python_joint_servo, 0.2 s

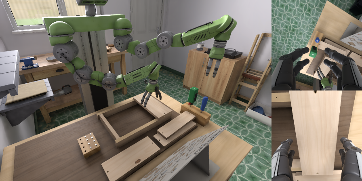R joints -57 25 33 55 64 -152 30, 371 244 105, -2 -1 -100, 0 100 -1, 126, tips 18 -74 147, 18 73 147, -18 74 147, -18 -75 146. L joints 26 78 29 8 63 -152 153, 632 464 364, 0 0 -100, 42 -91 0, 42, tips 18 29 147, 18 -29 147, -18 -29 146, -18 28 146. Torso joints 692. Base. Camera 1000 -329 700, -71 48 -52, 57 82 -1
right.servo_j([-0.987, 0.445, 0.581, 0.954, 1.112, -2.649, 0.521])
right.gripper.move(0.126)
right.move_thumb(0.018, -0.074, 0.147)
right.move_index(0.018, 0.073, 0.147)
right.move_middle(-0.018, 0.074, 0.147)
right.move_ring(-0.018, -0.075, 0.146)
left.servo_j([0.449, 1.358, 0.498, 0.143, 1.108, -2.651, 2.663])
left.gripper.move(0.042)
left.move_thumb(0.018, 0.029, 0.147)
left.move_index(0.018, -0.029, 0.147)
left.move_middle(-0.018, -0.029, 0.146)
left.move_ring(-0.018, 0.028, 0.146)
torso.move(0.692)
base.move(0.000, 0.000, 0.000)

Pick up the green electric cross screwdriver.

right.servo_j([-0.971, 0.397, 0.646, 0.953, 1.151, -2.694, 0.552])
right.gripper.move(0.113)
right.move_thumb(0.018, -0.063, 0.147)
right.move_index(0.018, 0.062, 0.147)
right.move_middle(-0.018, 0.063, 0.147)
right.move_ring(-0.018, -0.063, 0.146)
left.servo_j([0.448, 1.357, 0.500, 0.142, 1.108, -2.652, 2.664])
left.move_ring(-0.018, 0.029, 0.146)
